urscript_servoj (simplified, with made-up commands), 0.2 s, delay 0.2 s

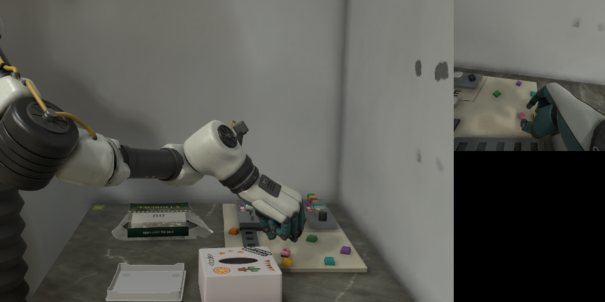R joints -15 54 100 15 -51 97, 428 -539 56, 37 18 -91, 43 -90 0, 13, tips 14 27 124, 15 66 126, 6 44 74, -10 40 66, -22 39 59. Torso joints 345. Camera -384 -1154 411, 72 67 -19, 68 -73 1
servoj([-0.2627, 0.9494, 1.7369, 0.2579, -0.8916, 1.6962])
rq_move(219)
set_thumb([0.014, 0.027, 0.124])
set_index([0.015, 0.066, 0.126])
set_middle([0.006, 0.044, 0.074])
set_ring([-0.010, 0.040, 0.066])
set_little([-0.022, 0.039, 0.059])
set_torso([0.345])

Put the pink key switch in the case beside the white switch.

servoj([-0.2542, 0.9241, 1.7104, 0.2445, -0.8750, 1.6774])
set_thumb([0.015, 0.027, 0.124])
set_index([0.015, 0.067, 0.126])
set_middle([0.006, 0.044, 0.073])
